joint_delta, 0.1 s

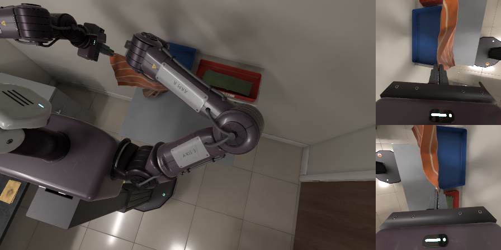R joints 148 45 -115 123 -71 26 78, 444 -139 1372, 33 12 -94, 94 1 33, 2. L joints 134 40 -99 120 -73 21 84, 444 70 1374, 33 -21 -92, -94 0 -33, 2. Torso joints 941. Base. Camera 62 -351 2041, 27 8 -96, 28 -96 0

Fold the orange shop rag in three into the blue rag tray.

R518496495462485506462501 L546471462457525519485501 B500500500
